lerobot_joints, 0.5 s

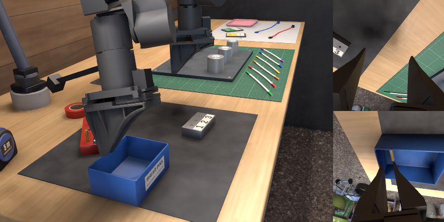R joints 22 26 82 62 106 8, 435 -196 928, 26 -20 -95, -19 95 -25, 17. L joints 19 18 85 75 91 50, 364 159 961, 3 0 -100, -51 86 -2, 75. Camera 751 -533 1190, -47 78 -41, 87 50 -3
{"right_j1.pos": 21.8, "right_j2.pos": 26.4, "right_j3.pos": 81.9, "right_j4.pos": 61.8, "right_j5.pos": 106.4, "right_j6.pos": 7.5, "right_grip.pos": 23, "left_j1.pos": 19.4, "left_j2.pos": 18.2, "left_j3.pos": 85.4, "left_j4.pos": 74.7, "left_j5.pos": 90.6, "left_j6.pos": 50.0, "left_grip.pos": 100}

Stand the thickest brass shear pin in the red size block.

{"right_j1.pos": 20.5, "right_j2.pos": 29.0, "right_j3.pos": 88.3, "right_j4.pos": 52.5, "right_j5.pos": 106.4, "right_j6.pos": 6.2, "right_grip.pos": 23, "left_j1.pos": 19.4, "left_j2.pos": 18.2, "left_j3.pos": 85.4, "left_j4.pos": 74.7, "left_j5.pos": 90.6, "left_j6.pos": 50.0, "left_grip.pos": 100}
